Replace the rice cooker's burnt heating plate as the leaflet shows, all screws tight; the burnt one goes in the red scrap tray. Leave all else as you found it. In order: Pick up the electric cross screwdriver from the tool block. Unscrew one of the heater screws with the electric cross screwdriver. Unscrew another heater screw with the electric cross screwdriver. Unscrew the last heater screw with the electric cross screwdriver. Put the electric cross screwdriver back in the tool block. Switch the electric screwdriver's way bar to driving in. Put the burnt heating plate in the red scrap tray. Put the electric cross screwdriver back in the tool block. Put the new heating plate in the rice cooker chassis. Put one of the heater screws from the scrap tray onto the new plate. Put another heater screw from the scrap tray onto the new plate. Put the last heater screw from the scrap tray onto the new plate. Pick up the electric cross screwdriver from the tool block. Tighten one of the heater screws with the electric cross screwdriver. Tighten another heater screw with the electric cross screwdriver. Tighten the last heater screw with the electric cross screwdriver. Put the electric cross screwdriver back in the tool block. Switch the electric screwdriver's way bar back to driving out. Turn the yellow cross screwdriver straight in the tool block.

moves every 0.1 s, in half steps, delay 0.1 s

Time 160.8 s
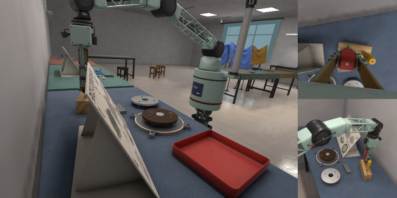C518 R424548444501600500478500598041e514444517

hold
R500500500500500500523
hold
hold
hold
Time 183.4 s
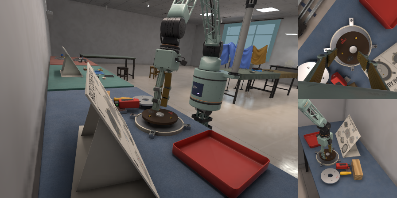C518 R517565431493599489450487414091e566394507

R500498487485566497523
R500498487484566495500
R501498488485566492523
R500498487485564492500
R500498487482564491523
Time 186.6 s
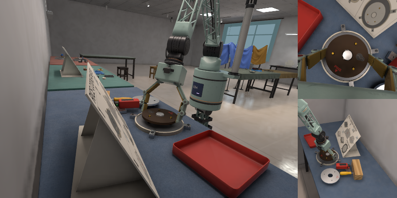C518 R517578422482594471414500552165e566399502

hold
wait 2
R500496500
R500490500
R500486500
R500484500
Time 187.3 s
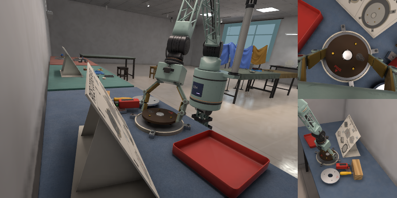C518 R517577422482594471414500552165e566399503

hold
hold
R500500500
R500508500500500500511
R501510502
hold
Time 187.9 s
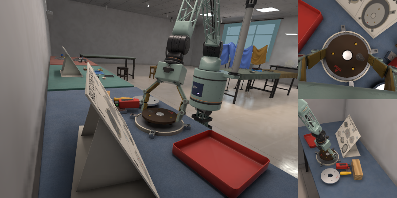C518 R517577422482594471415500552165e566399502

hold
hold
R500500500
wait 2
R500472500
R502446499499502498493
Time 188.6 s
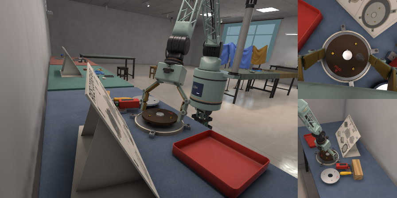C518 R517578422482594471415500552176e566399502

R506438499501512493500
R509454495503524487469
R510474493506530486500
R510486493506532486460
R512494492505534484471
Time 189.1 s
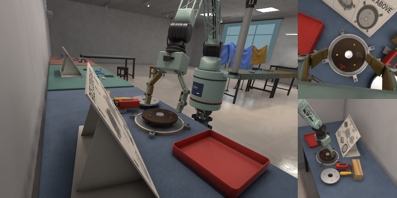C518 R519565422485596475424505565149e570392506

R514494493505538484463
R515494490506540486500
R515498490508542485465
R516498492509542487500
R514498493509542487462
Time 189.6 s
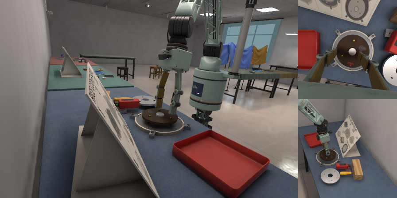C518 R523563419491598485455510589088e571395503

R514498493510542488500
R513498491511540490465
R515500490509536491500
R513506491508532494480
R512514494506524495500
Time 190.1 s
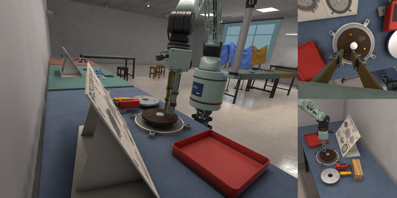C518 R526562417497600495490504599034e571400498

R513520491504514498500
R509514495502506499500
R504504498
hold
hold
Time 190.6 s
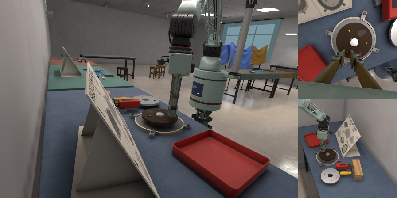C518 R529566416500600500507500600021e571405495

hold
hold
hold
R499510498
R499520498
R499522498
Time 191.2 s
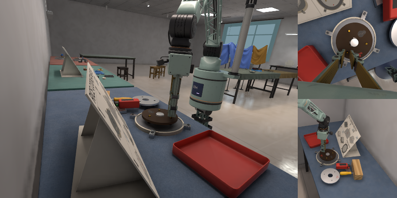C518 R529566416500600500506500600021e571405495

R500512500
R500506500
hold
hold
R501500502500500500479
hold
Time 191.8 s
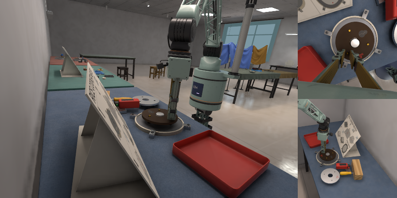C518 R529570415500600500506500600021e570407494

R500500500
hold
hold
hold
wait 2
R502500499500466500500
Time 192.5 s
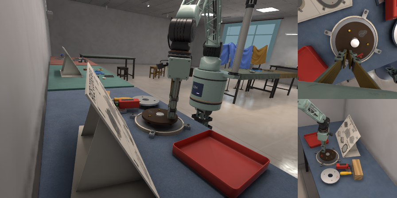C518 R529570416500600500506500600008e570407494

R502500499500432500500
R500500500500420500500
R499500498500420500500
R499498498500422500500
R499500498500422500500
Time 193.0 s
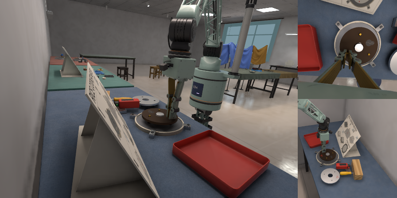C518 R529570416500600500451500587007e571407494

R500500500500422500500
R500500500500422500500
R500500500500420500500
R500498500500420500500
R500498500500422500500
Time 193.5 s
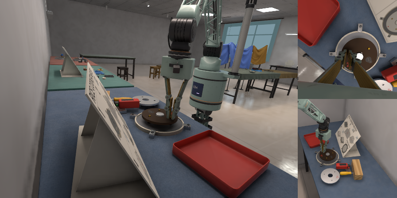C518 R529570415500600500404500529008e571407494

R500498500500422500500
R500500500500420500500
R500500500500422500500
R500498500500422500500
R500498500500420500500
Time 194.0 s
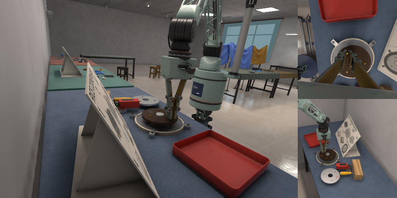C518 R529570415500600500408500461007e571407494

R500500500500420500500
R500500500500422500500
R500500500500422500500
R500500500499422498500
R500498500499430498500
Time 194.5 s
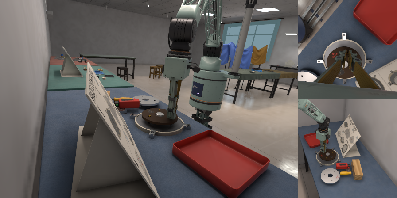C518 R529570415500600500468500405008e571407493

R500494500500460500500
R500492500
hold
hold
R500494500500466500500
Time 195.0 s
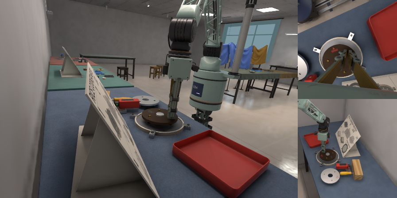C518 R529569415500600500500500400007e571407494

R500502500500432500500
R500502500500422500500
R500500500500422500500
R500500500500424500500
R500500500500450500500
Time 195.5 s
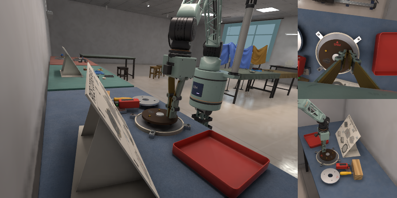C518 R529569415500600500547500412007e571406494

R500500500500482500500
hold
hold
R500504500
R500506500500500500513
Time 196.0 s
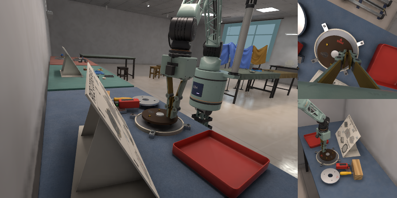C518 R529569415500600500571500430007e571406494

hold
hold
hold
hold
hold
R498486501497510499500
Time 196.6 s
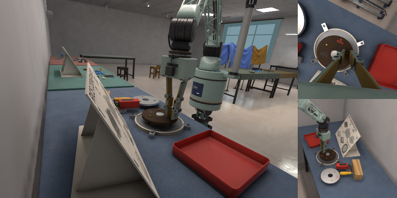C518 R529570415500600500571500430020e571407494

R496476502496524500519
R494478505496542502500
R491490505495556503533
R491498505492562502500
R492498506491564500525
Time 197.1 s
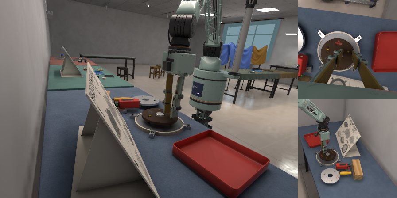C518 R528566416498600496542497409049e571403497

R492500506491564500500
R491498505491562500518
R491498505490562498500
R489498505489562497518
R490500507489562497500
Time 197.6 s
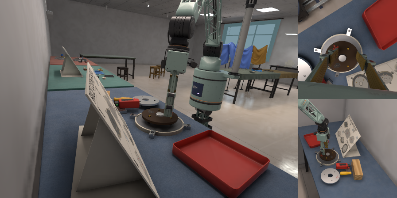C518 R525565417495599490487489401081e571399500

R489498505489562497518
R491498505491562496500
R491498505488562495518
R491500505487562493500
R490500507487562493517
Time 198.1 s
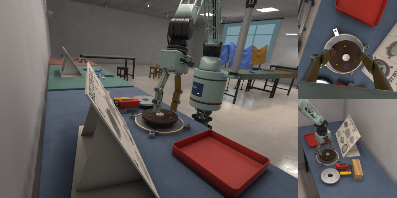C518 R523565419491598484432482429116e571396503

R491500505487560493500
R494498505487560491517
R491498505487560491500
R490500507486560489517
R491500505486560489500
